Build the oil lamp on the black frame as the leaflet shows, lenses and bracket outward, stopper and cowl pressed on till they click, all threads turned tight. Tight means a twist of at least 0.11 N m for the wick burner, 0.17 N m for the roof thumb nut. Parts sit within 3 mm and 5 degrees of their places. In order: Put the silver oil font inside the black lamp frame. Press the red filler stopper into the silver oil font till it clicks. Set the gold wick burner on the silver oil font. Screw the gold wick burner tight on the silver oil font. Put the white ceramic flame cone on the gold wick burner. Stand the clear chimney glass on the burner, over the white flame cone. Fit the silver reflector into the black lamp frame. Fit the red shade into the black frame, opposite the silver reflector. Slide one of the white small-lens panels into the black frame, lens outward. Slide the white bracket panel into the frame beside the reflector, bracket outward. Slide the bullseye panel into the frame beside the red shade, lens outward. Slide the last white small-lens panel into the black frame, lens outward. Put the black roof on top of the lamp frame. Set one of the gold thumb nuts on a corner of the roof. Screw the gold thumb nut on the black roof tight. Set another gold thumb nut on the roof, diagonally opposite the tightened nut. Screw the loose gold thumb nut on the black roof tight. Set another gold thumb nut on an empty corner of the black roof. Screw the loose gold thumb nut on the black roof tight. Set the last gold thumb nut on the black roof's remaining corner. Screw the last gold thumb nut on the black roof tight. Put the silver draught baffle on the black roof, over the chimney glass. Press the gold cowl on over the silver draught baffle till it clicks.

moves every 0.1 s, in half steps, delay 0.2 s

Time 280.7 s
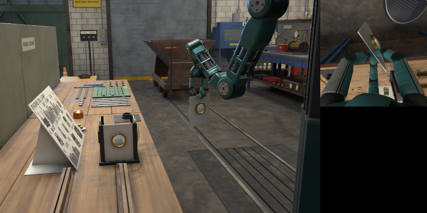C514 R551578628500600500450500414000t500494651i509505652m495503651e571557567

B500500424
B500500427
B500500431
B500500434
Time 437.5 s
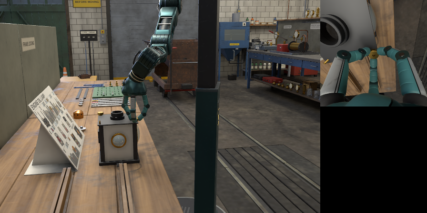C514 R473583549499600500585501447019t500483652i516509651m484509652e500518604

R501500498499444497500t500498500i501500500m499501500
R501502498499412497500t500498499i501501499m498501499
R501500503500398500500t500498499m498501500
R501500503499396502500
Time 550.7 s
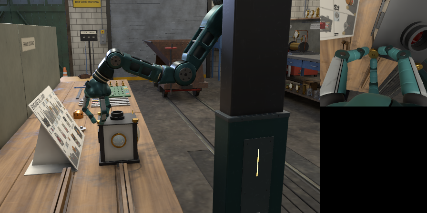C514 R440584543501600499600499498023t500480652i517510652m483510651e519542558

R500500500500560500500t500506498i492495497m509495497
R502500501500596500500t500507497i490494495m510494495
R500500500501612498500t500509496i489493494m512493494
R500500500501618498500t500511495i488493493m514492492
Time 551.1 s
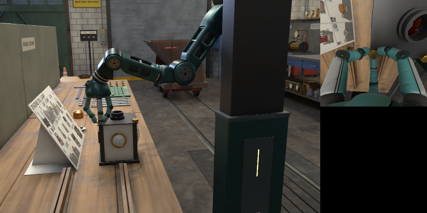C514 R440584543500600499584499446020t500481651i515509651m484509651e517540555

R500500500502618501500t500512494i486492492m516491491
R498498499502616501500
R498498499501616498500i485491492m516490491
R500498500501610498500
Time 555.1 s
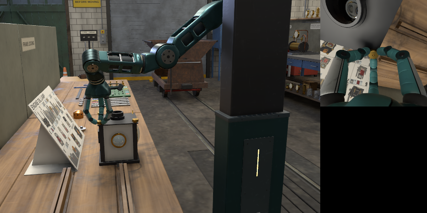C514 R440584543500600500480500402019t500482651i515509651m484509651e498520547

Rt500509496i489493494m511493494
Rt500507497i492494496m508495496
Rt500506498i493495497m507495497
R500498500500496500500t500502499i497498499m503498499
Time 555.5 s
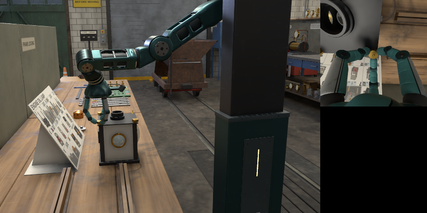C514 R440584543500600500470500405019t500482651i515509651m484509651e496517547

R500498500500492500500t500500499i500500499m500500499
R500498500500486500500t500499499i501500499m499500499
R500498500500476500500
R500500500500440500500m499500500
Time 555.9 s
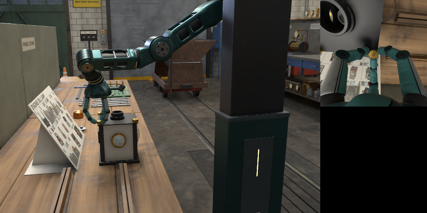C514 R440584543500600500475500403022t500480651i517510651m483510651e497518547

R500502500497404501500
R502502501499386502500
R504500502499382502500
R502500501500382500500
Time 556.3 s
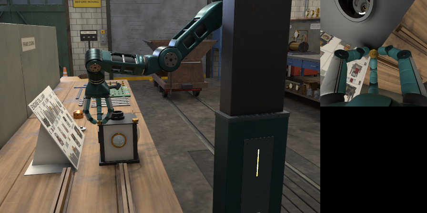C514 R440584543500600499548499412023t500480651i518510651m483510650e508531549

R502500501502384501500
R502502501499384502500
R499502502499390502500
R499500502499432502500t500500501
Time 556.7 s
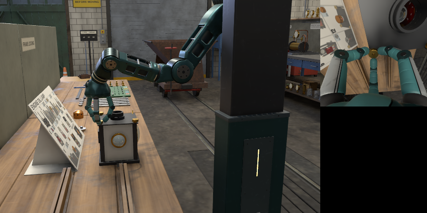C514 R440584543501600500596499471023t500480651i517510651m483510651e518541556

R499498502499478502500
Rm501500500
R500502500500500500500
Rt500500499
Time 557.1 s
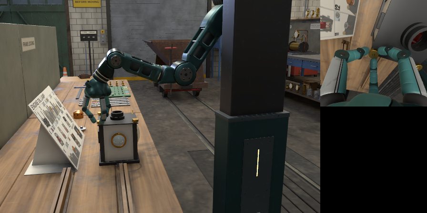C514 R439584543500600500600500501024t500480652i517510651m482510651e519542558

Rt500501501i503502502m497502502
R502500501500504500500t500501500i500500501m500500501
R500500500500508500500t500505499i494497498m506496498
R500500500501514498500t500511495i486492493m514492493
R500500500501524498500t500514493i483490490m517490490
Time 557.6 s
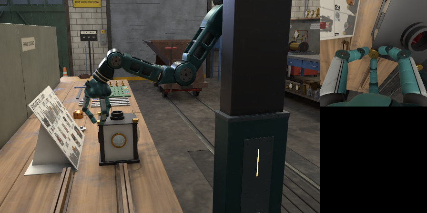C514 R440584543500600500600500499025t500480652i518511652m481511652e520542558

R503500499500560500500i485491492
R503500499500596500500m515491492
R501498498500614500500
R501498498501618498500
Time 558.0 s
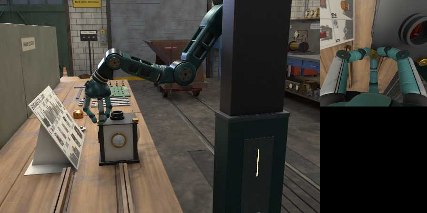C514 R440584543500600500594499465019t500483651i515509650m484509651e517540555

R501500498501618498500
R501498498503618499500
R499498497503618499500
R498498499501610498500
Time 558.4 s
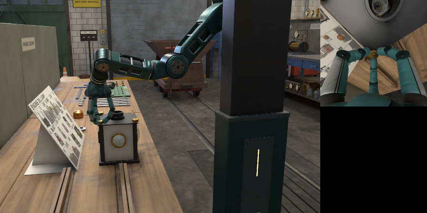C514 R440584543500600499522499402019t500483651i515509651m484509651e506529548

R500498500501568498500
R500498500501524498500
hold
hold
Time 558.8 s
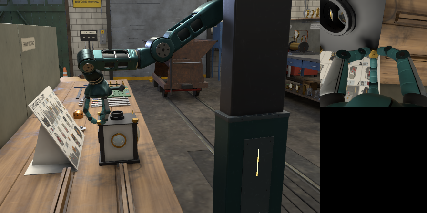C514 R440584543500600500470500405019t500483651i515509651m484509651e496517547

R500498500500496500500t500506497i492495496m507495496
R500498500500492500500t500499500i499500500m501500500
R500498500500488500500i501500500m499500500
R500500500500476500500t500499500i501501500m499501500
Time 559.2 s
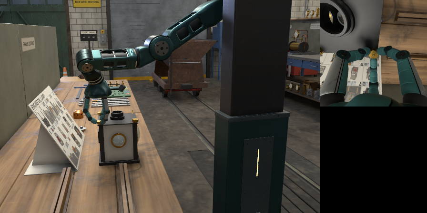C514 R440584543500600500472500404020t500482651i516509651m484509651e497517547

R500500500497440501500
R500500500497404501500
R502500501500386500500
R503500499502382501500i500500499
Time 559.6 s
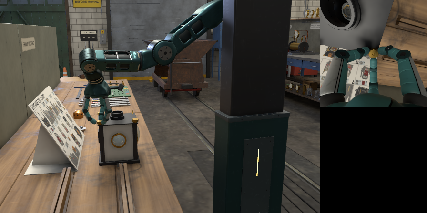C514 R439584543500600499505499400024t500480651i518510651m483510651e504527548

R502502501499382502500
R501502503499384502500
R502502501500382500500
R502500501500392500500
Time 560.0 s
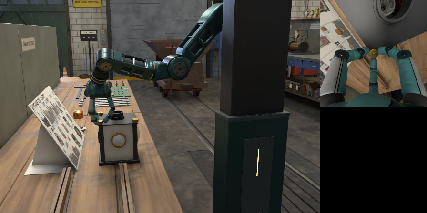C514 R440584543501600499581499441024t500480651i518510651m482510651e516539554

R499500502499434502500
R499500502499476502500
hold
hold
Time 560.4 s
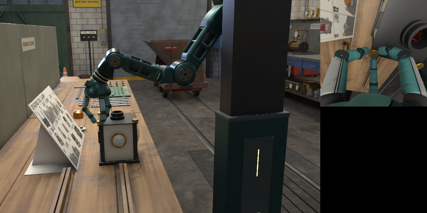C514 R439584543500600500600500501024t500480651i518510651m482510651e519542558

R500500500500506500500t500500501i501501502m500500501
R500500500500510500500t500502501i499500502m502499501
R500500500500512500500
R502500501500522500500t500504500i496498500m503498500
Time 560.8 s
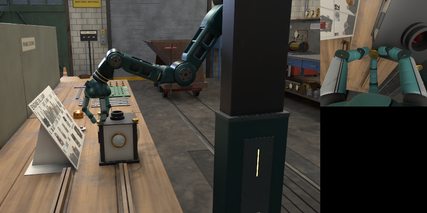C514 R439584543500600500600500497024t500481652i519511652m482510652e519542558

R502500501500560500500t500499500i498499500m501500500
R502502501501598498500t500510495i488493493m513493493
R500502500501614498500t500519490i478487486m523487486
R498500499500618500500t500527484i471483478m531482476
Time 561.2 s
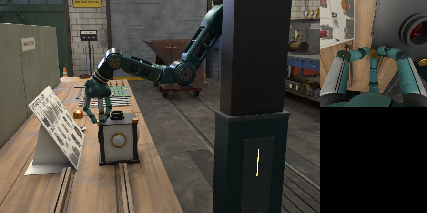C514 R440584543500600499594499465022t500481653i517510653m483510653e517540555

R498498499502618501500t500529482i469482475m533480473
R498498499503616499500t500529482i467481474m534480472
R498498499500616500500t500529482
R498496499500608500500i468481474
